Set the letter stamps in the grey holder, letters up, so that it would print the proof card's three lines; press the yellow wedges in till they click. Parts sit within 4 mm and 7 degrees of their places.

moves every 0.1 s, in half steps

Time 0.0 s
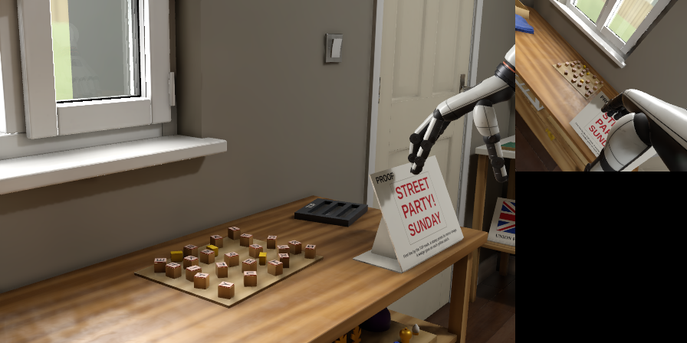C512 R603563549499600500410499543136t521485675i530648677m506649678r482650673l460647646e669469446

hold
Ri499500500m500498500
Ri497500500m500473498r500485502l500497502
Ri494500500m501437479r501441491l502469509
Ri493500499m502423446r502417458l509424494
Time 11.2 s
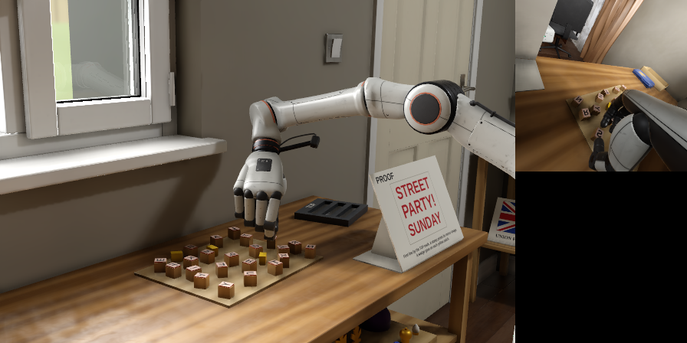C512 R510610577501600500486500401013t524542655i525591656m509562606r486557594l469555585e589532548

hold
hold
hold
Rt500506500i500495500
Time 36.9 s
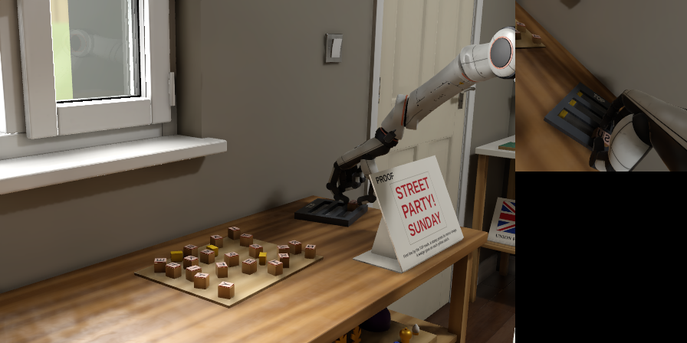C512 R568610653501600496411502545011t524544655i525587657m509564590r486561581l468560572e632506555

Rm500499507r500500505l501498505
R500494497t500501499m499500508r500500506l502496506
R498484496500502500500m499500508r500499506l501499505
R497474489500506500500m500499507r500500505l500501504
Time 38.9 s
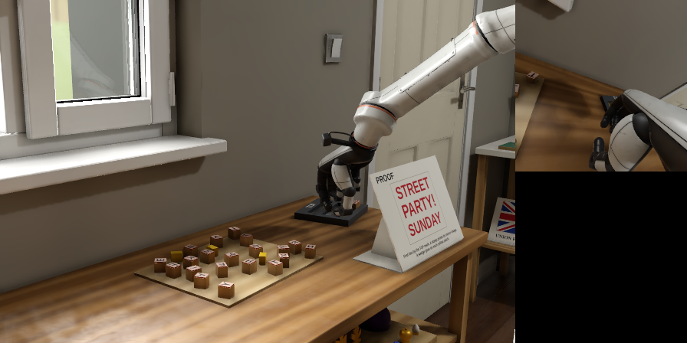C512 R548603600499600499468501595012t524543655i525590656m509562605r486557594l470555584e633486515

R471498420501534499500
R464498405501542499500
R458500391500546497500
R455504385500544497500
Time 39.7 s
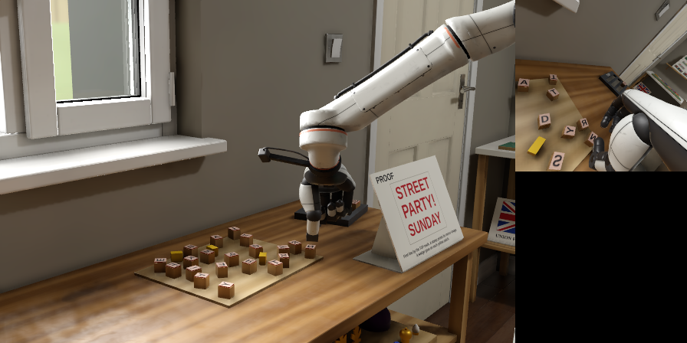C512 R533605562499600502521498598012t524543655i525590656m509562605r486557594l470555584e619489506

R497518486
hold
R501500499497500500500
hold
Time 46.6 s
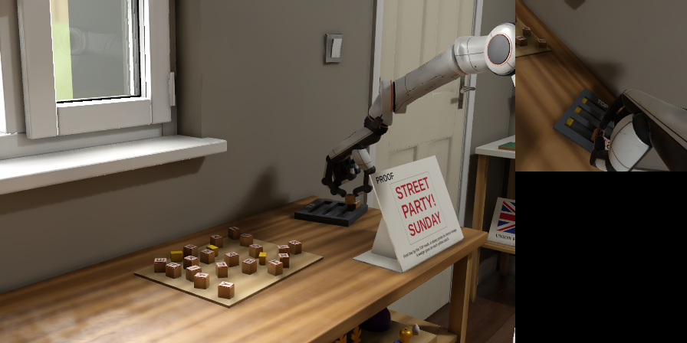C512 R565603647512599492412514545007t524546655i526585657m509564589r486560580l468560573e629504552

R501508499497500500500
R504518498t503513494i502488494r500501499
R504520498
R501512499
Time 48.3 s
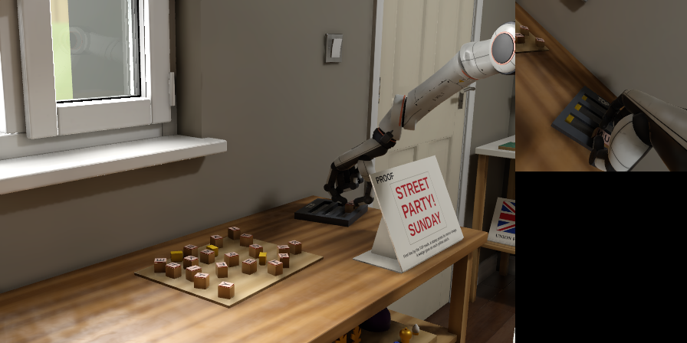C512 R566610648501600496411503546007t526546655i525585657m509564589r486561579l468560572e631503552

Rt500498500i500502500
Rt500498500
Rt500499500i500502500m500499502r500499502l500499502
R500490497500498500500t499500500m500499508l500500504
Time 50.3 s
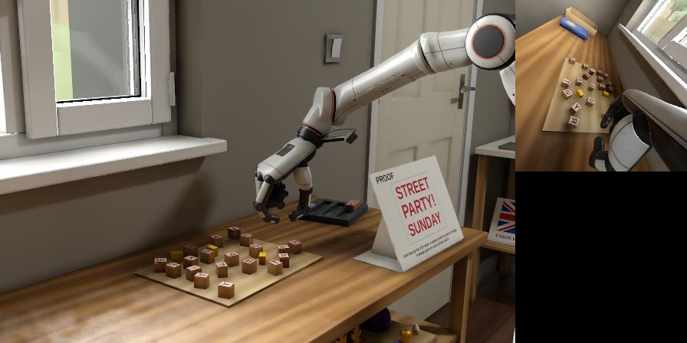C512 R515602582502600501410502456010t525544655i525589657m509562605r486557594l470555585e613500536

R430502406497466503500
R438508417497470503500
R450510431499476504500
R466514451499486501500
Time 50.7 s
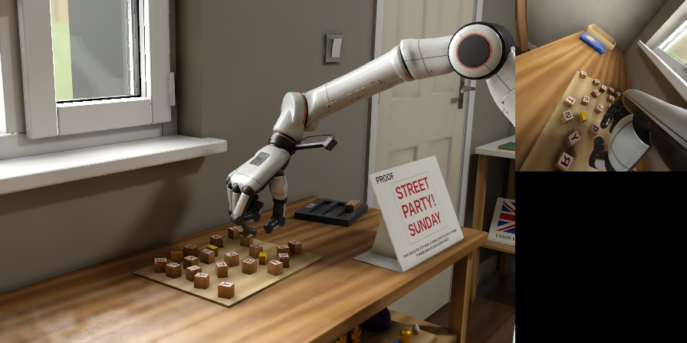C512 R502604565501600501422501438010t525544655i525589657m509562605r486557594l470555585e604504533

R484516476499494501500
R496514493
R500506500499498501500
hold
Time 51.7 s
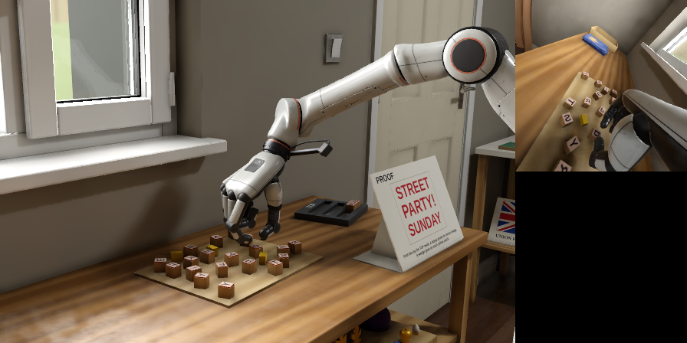C512 R501607563500600500423500436010t525544655i525589657m509562605r486557594l470555585e602506533

hold
R503498500
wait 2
R501506496499502501500
R501514493
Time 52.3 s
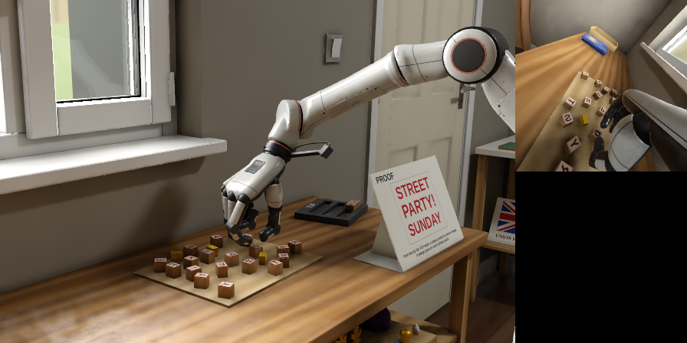C512 R501608563500600500423500437010t525544655i525589657m509562605r486557594l470555585e602506533

R503516494
R503510497
R503504500
hold
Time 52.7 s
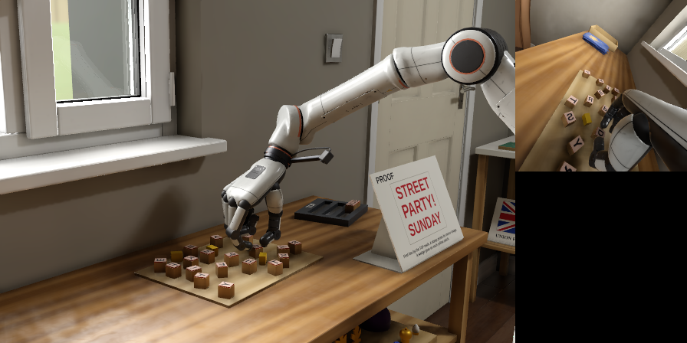C512 R501611563500600500423500437010t525544655i525589657m509562605r486557594l470555585e602507533

hold
Rt499503500i500497500
Rt500505500i501494500
hold
Rt500503499i501494499
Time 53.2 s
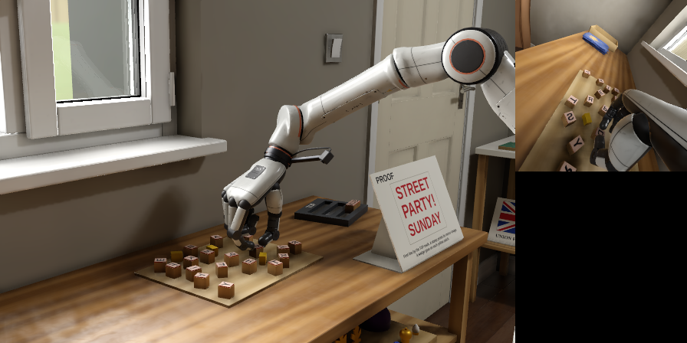C512 R501611563500600500423500437003t525549655i526584657m509562605r486557594l470555585e602507533

Rt500498499i500498499
Rt500503498i501496498m500500499r500501499l500500499
Rt501508496i501492496m500500495r500500496l501500496
Rt501512495i502489495
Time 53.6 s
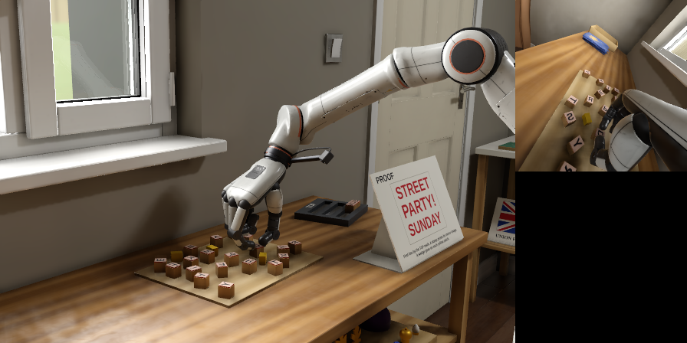C512 R501611563500600500423500437003t525548655i526583657m509562602r486557591l470555582e602507533

Rm500500495r500500496l501501496
R501490499t501513494i502488494m500500496r500500496l501501496
R501482499m500500496r500500496
Rm500500496r499501496l500501497
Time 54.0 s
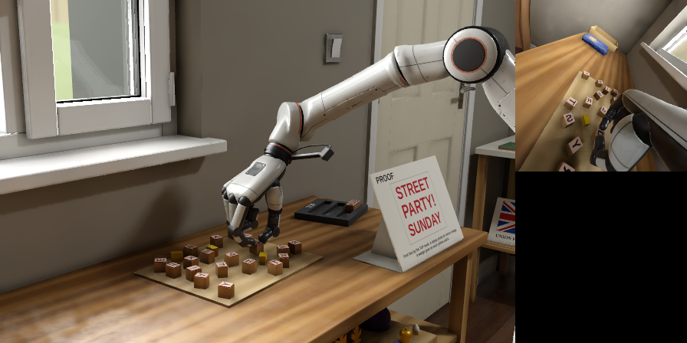C512 R501608562500600500423500437003t524548655i525583657m509562597r487557586l471556578e602506533

Rm500500496r499501496l500501497
Rm500500496r500501496l500501497
Rm500500496r500501496l500501497
R501496501500502500500
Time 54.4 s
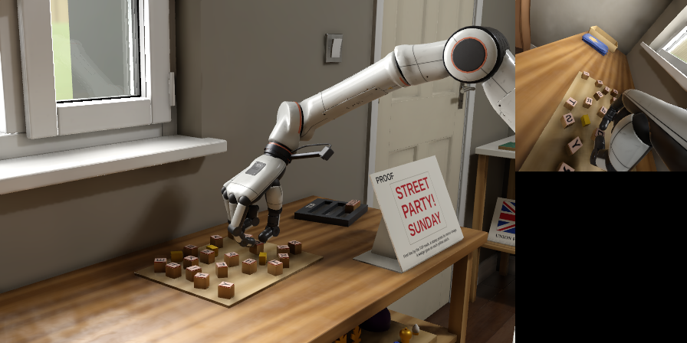C512 R501609562500600500422500437003t524548655i525583657m510562591r486558581l469558574e602506533

R501496501500506500500m500501497r499502498l500501498
R503496503500512500500
R504496504500522500500
R506494508500532500500m500501500r500502499l500501499
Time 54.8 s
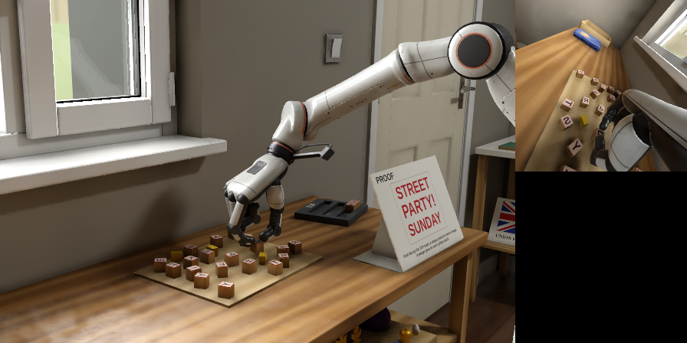C512 R501608563500600499415500447004t524548655i525583657m510563589r486560580l469559573e604504532

R506494511501542501500
R507496513501550501500
R507496513501552501500
R507496513504552501500
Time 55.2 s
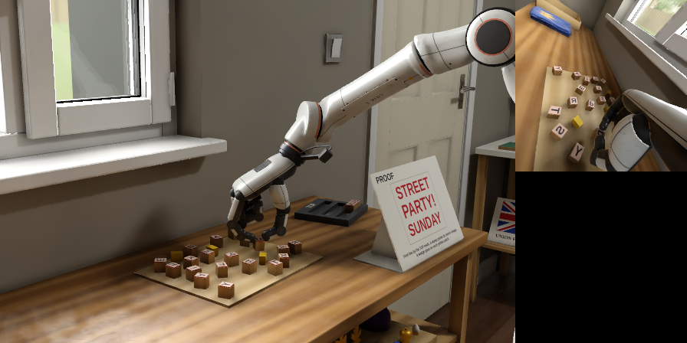C512 R502608566500600499402500482004t524548655i525583657m509564589r486561579l469560572e610498527

R507498513504554501500
R509498511503554500500
R507500510503548500500
R506500508503540500500
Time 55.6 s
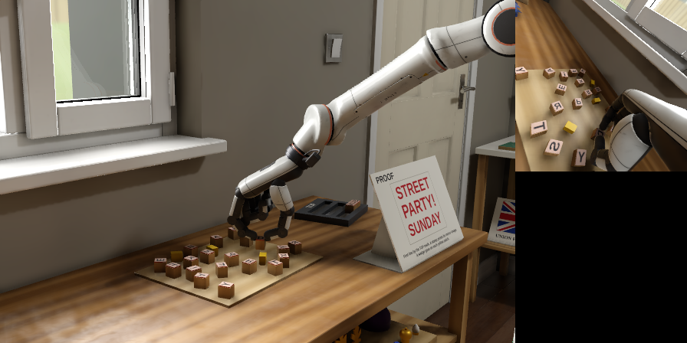C512 R504608569500600499402500521004t524548655i525583657m509564589r486561579l469560572e614494522

R504502507503534500500
R503504506503528500500
R502508504503520500500
R501510501
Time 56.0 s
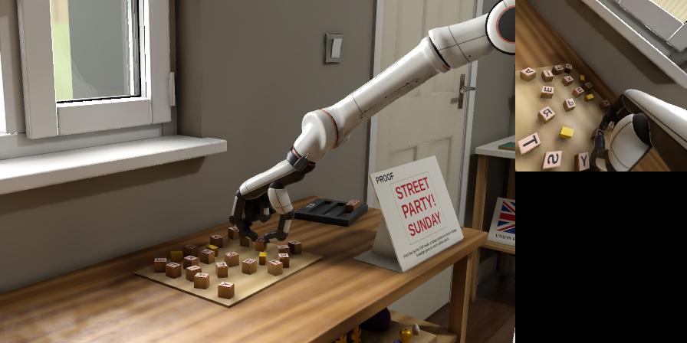C512 R504610570500600499408500539004t524548655i525583657m509564589r486561579l469560572e615493519

R501508499
hold
hold
hold
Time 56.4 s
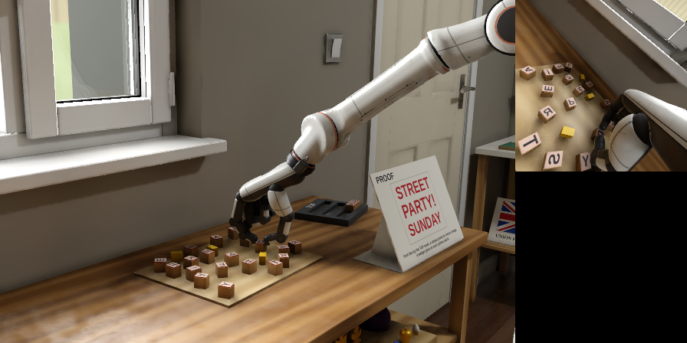C512 R504611570500600500408500538004t524548655i525583657m509564589r486561579l469560572e614493519

Rt501507497i501494497
Rt499500500i500499500
Rt500499500i500501500
Rt500498500i500502500
Rt500497500i499503500
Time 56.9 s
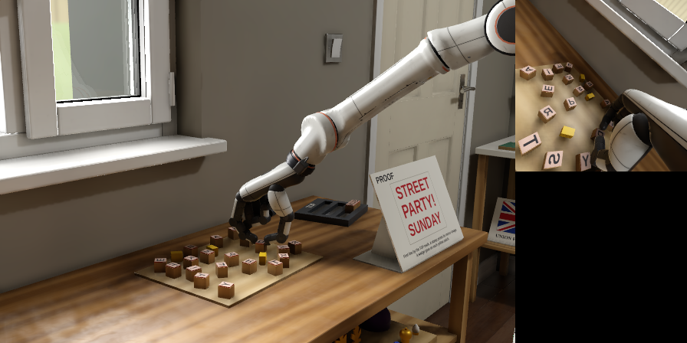C512 R504611570500600500408500538006t524547655i525583657m509564589r486561579l469560572e614493519

Rt500499500i499504500m500499505r500499502l500499502
Rm500498510r500497509l501497508
Rm500497511r500499507l501498505
R503494500500498500500m499500509r500499504l501498508
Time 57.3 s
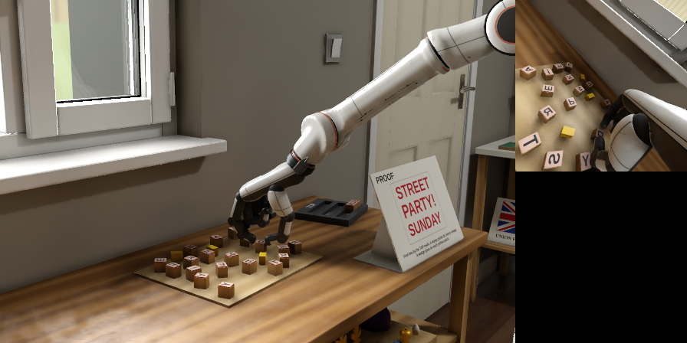C512 R504611570500600500408500538008t524546655i525587657m510561599r486559586l469557578e614493519

R501488501500496500500m499500503r500498505l501499506
R501486501500488500500m500500503
R501490499500476500500m500500503r500498504
R501494499500466500500t500497500i500503500r500500503l501500501
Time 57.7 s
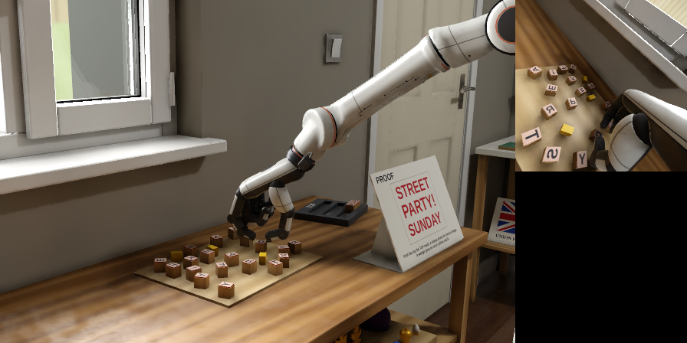C512 R504609570500600500404500529007t524546655i525588657m509561604r486556591l470556584e615493520

R501494501500460500500
R499492501499454501500
R500490500497450500500
R500492500497446500500
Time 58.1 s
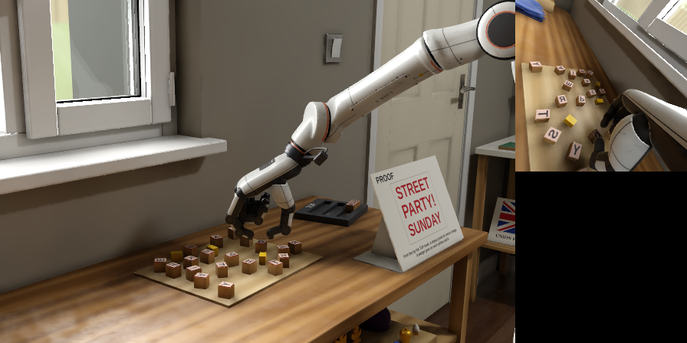C512 R504608570500600501400500500012t524543655i525591657m509561605r486557593l470556584e613496525

R500492500497444500500
R500492500497444500500
R501492501497444500500
R501492501496446499500
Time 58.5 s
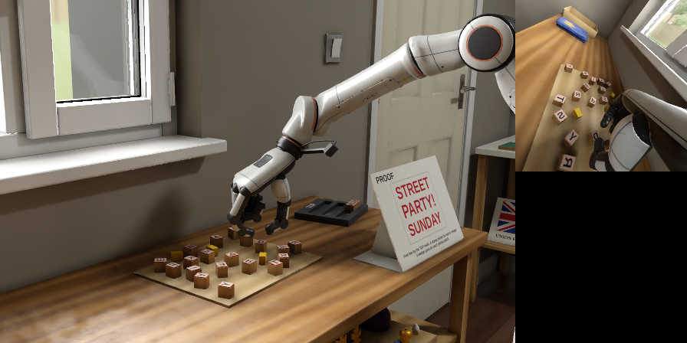C512 R503606570499600502411500454012t524543655i525591657m509561605r486557593l470556584e607502532

R501492501497444497500
R500494503497446497500
R500498503497444497500
R500504503497446497500
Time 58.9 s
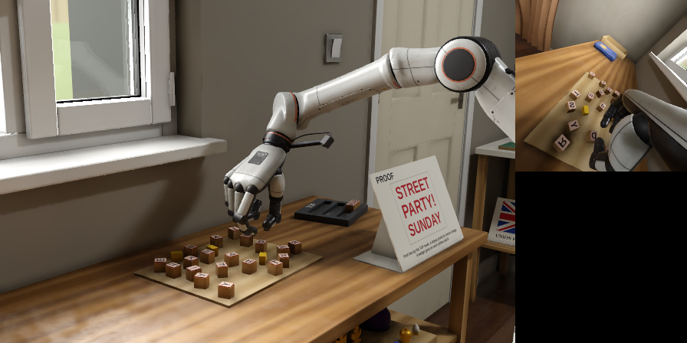C512 R503604570499600501438500421012t524543655i525591657m509561605r486557593l470556584e599512539

R499506501499454499500
R500506500500464497500
R501506499498476496500
R501508499498488496500
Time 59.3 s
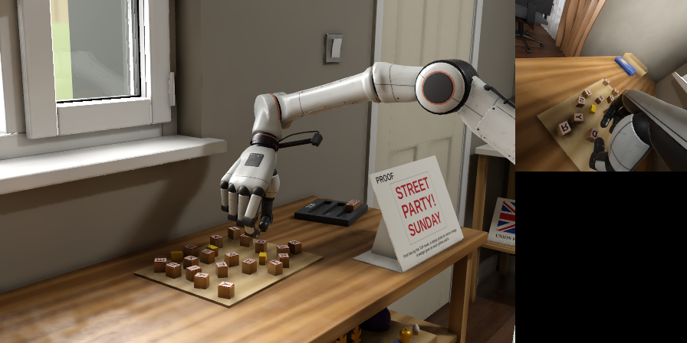C512 R503606571499600500463500407012t524543655i525591657m509561605r486557593l470556584e592522543

R503508500500496497500
R503502500
R503498500500500500500
R501498499
hold
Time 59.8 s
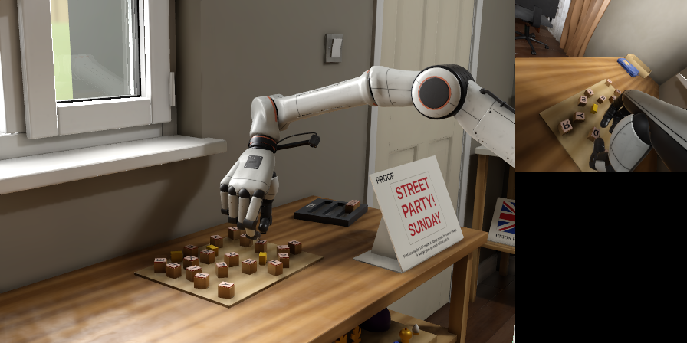C512 R503607571500600500465500406012t524543655i525591657m509561605r486557593l470556584e591524543

R504508496
R505516491499500499500
R504518493
R503514497
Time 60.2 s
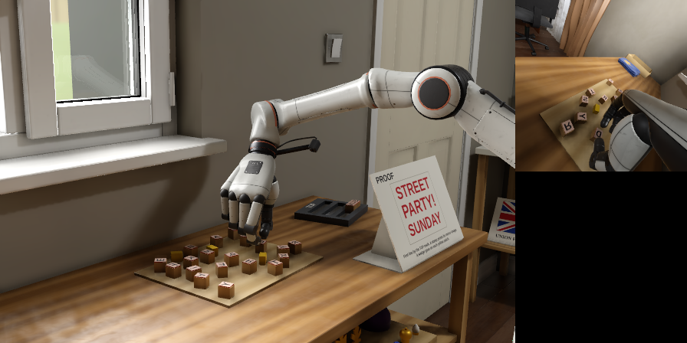C512 R503610569501600500465500406012t524543655i525591657m509561605r486557593l470556584e591524543

R503506500
hold
hold
Rt500507500i500494500
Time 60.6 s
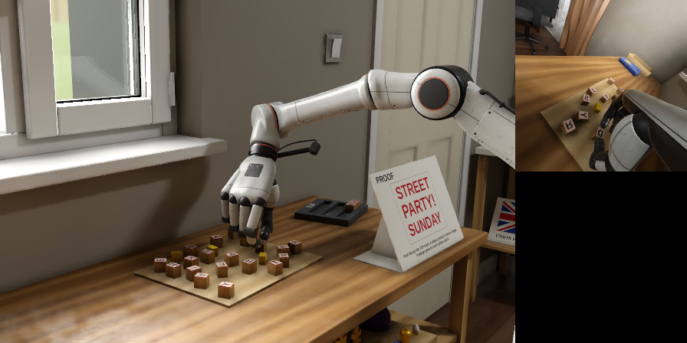C512 R503611569501600500465500406012t524543655i525591657m509561605r486557593l470556584e591524543

hold
Ri500494500
Rt501499499i501498498
Rt501503497i501493496m500500498r500501498l500500498
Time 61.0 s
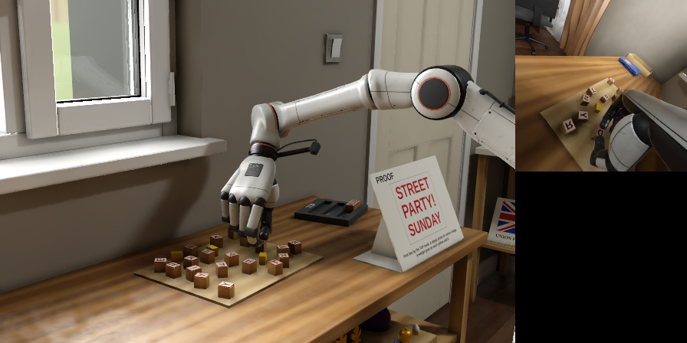C512 R503611570501600500465500406006t524547655i525586657m509561605r486557593l470556584e591524543

Rt501508495i502490494m500500495r500500496l500500496
R501494499t501512495i502489495r500500496l501500496
R501484499t501512495m500500495r500500496l501501496
R500472500i502489495m500500496r500500496l501501496
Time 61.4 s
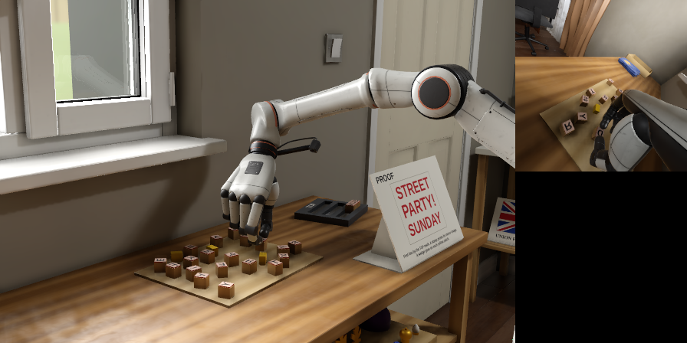C512 R503610569500600500465500406006t524546655i526586656m509561600r486557589l470556580e591524543

R501460501t501512495m500500496r500501496
R501460501m500500496r500501496l500501497
Rm500500496r499501496l500501497
R501494499m500500496r499501496l500501497
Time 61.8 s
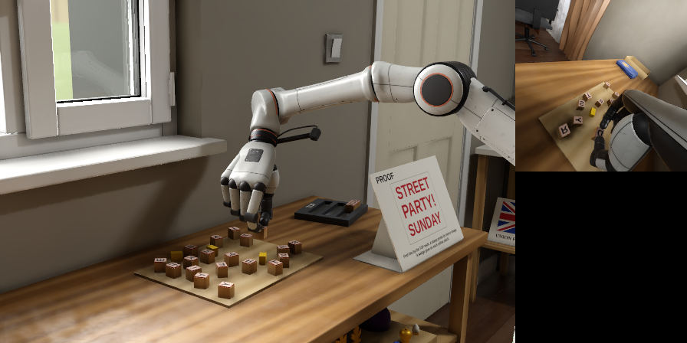C512 R503603570500600500465500406006t524547655i526586656m509562594r486558584l470558576e592522542

Rm500501496l500501497
hold
R506496503500502500500m500502498r500502498l500501498
R513490512500508500500
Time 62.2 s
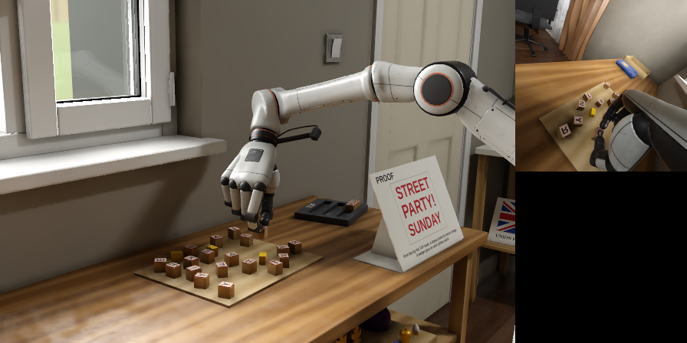C512 R504602570501600500463500407007t524547655i526586656m509563590r486559580l469559572e592522542

R525486529500518500500
R539486548503528500500r499502499
R555490566504538498500
R567492580504548498500
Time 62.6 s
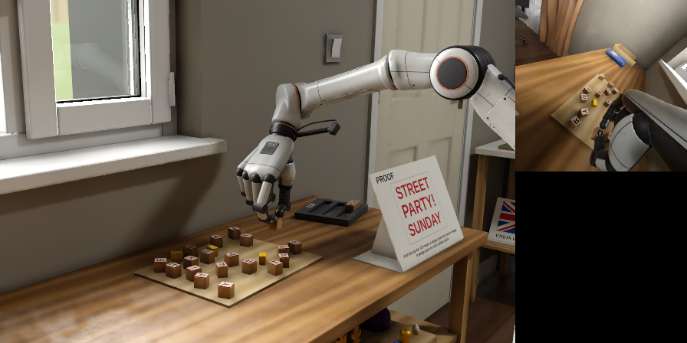C512 R513600582502600501442502419007t524547655i526586656m509564589r485561579l469560572e600515544

R572496587503556497500
R570496586503558497500
R569498584504558496500
R569498585506560494500
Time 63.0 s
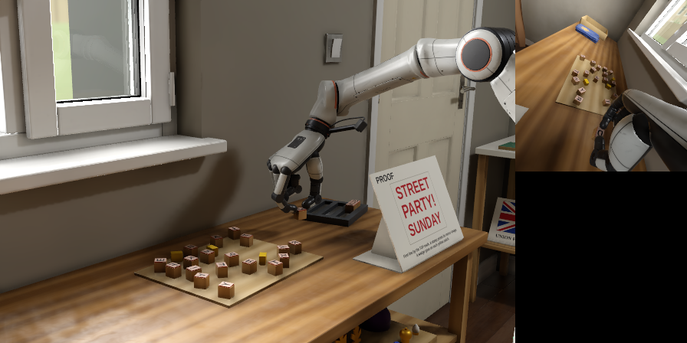C512 R529600601506600500412505452007t524547655i526586656m509564589r485561579l469560572e613506545

R567498580504560496500
R566496579504558496500
R567496583506558494500
R569498585506558494500
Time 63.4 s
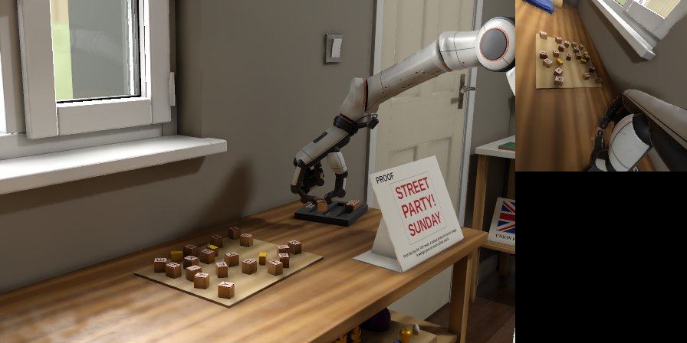C512 R544600619510599497401510495007t524547655i526586656m509564589r485561579l469560572e622502545

R569498585503558494500
R574498590503558494500
R567502583503550494500
R554506568501538496500t502513494i502489495m500500499
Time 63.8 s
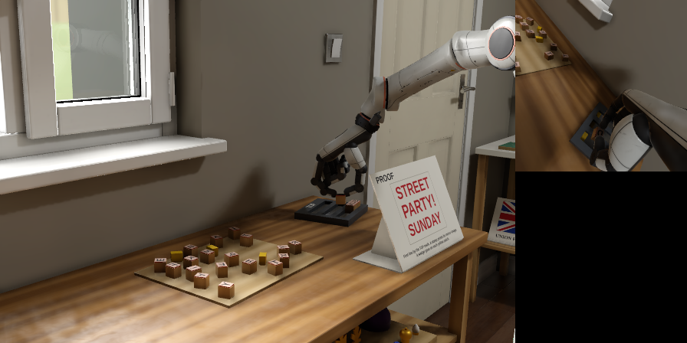C512 R559601638511599492407513535007t524547655i526586656m509564589r485561579l469560572e627501547

R541510550503528497500
R523512528503516497500
R510510510503506497500
R501504501
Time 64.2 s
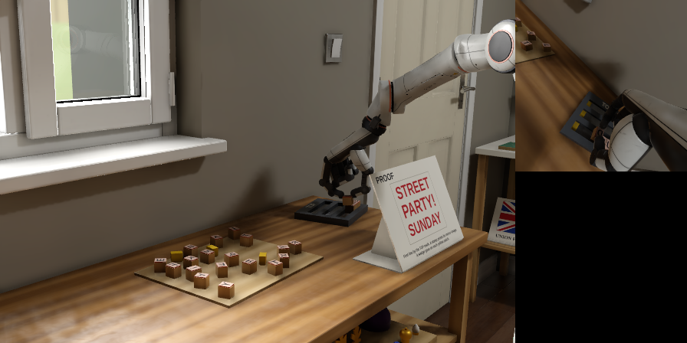C512 R563603643511599490412514545007t525547655i526586657m509564589r485561579l469560572e628502550

R501498499503500500500
R500498497
R500498497
R500502497
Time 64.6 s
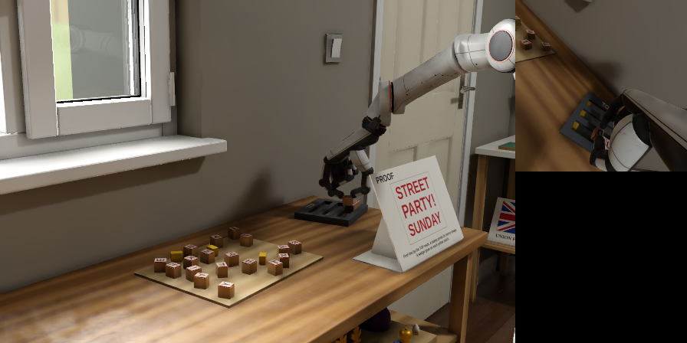C512 R563603643511599491412514545007t525547655i526586657m509564589r485561579l469560572e628502550

R503512497
R504520496
R503516497
R499510499
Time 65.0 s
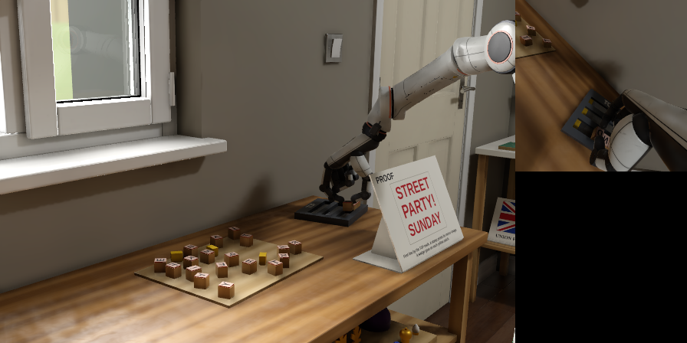C512 R564607643512599491412514545007t525547655i526586657m509564589r485561579l469560572e628503550

R496504502
R496502502503500503500
R501502499505500510500
R507504498506500514500
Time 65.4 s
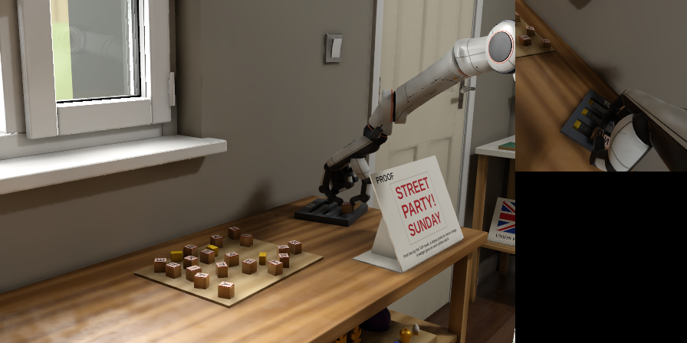C512 R563609643507600493411510545007t525547655i526586657m509564589r485561579l469560572e629503550

R510506501509500514500
R510506501506500511500
hold
hold
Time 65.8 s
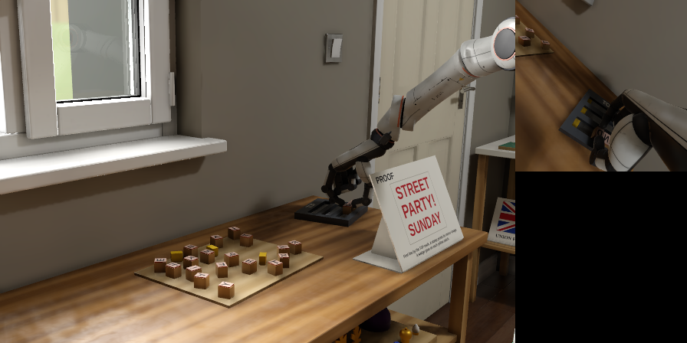C512 R564610644501600497411502545007t525547655i526586657m509564589r485561579l469560572e631501549

hold
hold
hold
R501498496
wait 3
Rt500507497i500494498
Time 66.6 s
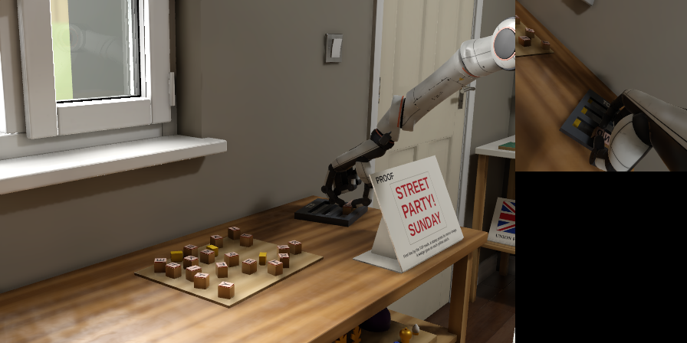C512 R564610644501600497411503546007t525547655i526586657m509564589r485561579l469560572e631501549

Rt500501500i500499500
Rt500499500i500501500
Rt500498500i500502500
hold
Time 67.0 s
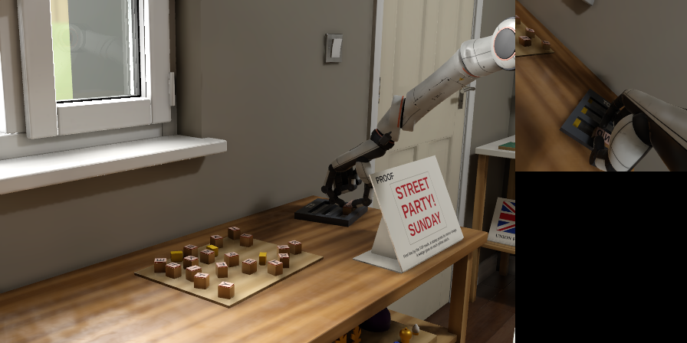C512 R564610644501600496411503545008t525546655i525587657m509564589r485561579l469560572e631501549

Ri500502500m500500501r500500501l500500501
R500492497m500499508r500499502l500499502
R498480496m500497510r500497509l501497507
R487470488501504501500m500498511r500498506l502495507
